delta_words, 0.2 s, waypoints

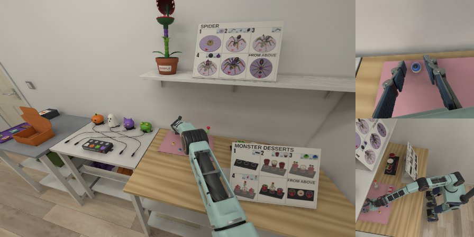R -2 649 875, 1 68 74, 100 0 -1, 43. Base. Head 5 31. Camera 697, 0 52 86, 100 0 0

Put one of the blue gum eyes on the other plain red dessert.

R left 1 down 5 away 2 tipaway 0 B500500500 E500499
